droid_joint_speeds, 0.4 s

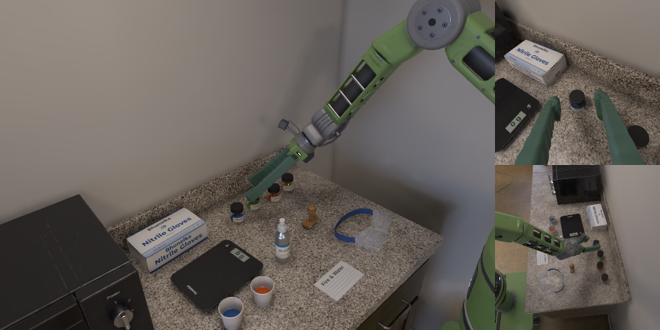R joints -4 48 97 96 27 54, 817 195 131, 51 48 -71, 68 -73 -1, 70. Torso joints 130. Camera 58 807 783, 68 -53 -50, -64 -77 -5

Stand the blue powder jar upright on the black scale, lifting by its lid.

[-0.05, 0.11, -0.16, -0.21, -0.04, 0.20, 0.50, 0.000]
